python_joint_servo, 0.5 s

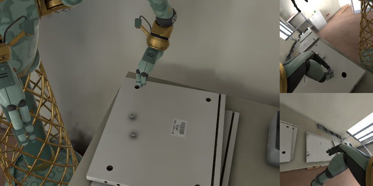R joints 148 3 58 98 110 59 -97, 401 18 280, 0 0 -100, 100 0 0, 81, tips 13 -10 103, 18 89 104, 3 90 105. L joints 131 30 -57 112 -114 66 18, 234 354 85, -12 -4 -99, -68 74 5, 4, tips 13 -26 104, 13 -49 105, 6 -37 55. Torso joints 666. Camera 832 38 754, -61 32 -73, 44 90 2
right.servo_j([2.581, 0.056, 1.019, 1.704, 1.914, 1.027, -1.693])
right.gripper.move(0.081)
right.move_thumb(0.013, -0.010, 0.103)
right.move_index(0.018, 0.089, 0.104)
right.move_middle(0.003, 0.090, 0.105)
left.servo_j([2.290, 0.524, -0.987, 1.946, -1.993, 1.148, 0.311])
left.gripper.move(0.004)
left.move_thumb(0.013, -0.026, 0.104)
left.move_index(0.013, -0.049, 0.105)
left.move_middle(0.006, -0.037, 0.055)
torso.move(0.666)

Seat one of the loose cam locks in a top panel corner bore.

right.servo_j([2.582, 0.058, 1.020, 1.702, 1.916, 1.029, -1.697])
left.servo_j([2.247, 0.555, -0.976, 1.891, -2.137, 1.173, 0.261])
left.gripper.move(0.000)
left.move_thumb(0.014, -0.033, 0.102)
left.move_index(0.014, -0.042, 0.103)
torso.move(0.665)
